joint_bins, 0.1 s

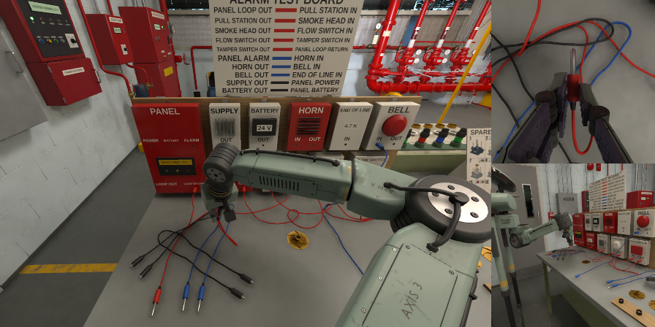R joints 41 108 -82 123 94 -71 45, 654 215 111, 28 24 -93, 65 -76 0, 13. Torso joints 596. Base. Camera 243 21 568, 82 20 -53, 24 -97 0

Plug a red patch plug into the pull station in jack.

119 125 121 114 120 122 147 0 129 128 128 128
